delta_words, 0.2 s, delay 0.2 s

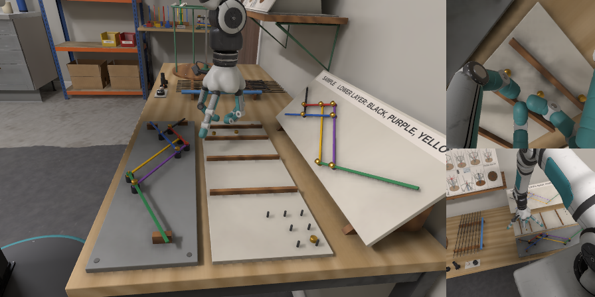R 9 283 644, -1 100 0, 100 1 -8, 14, tips 0 -15 132, 112 -37 129, 9 12 132, -8 12 132, -113 -37 129. Camera 320, 2 49 87, 100 -4 0

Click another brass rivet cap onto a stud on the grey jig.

R right 40 down 10 away 4 tipaway 0 close 1i500500500m500499500r500500500l500500500
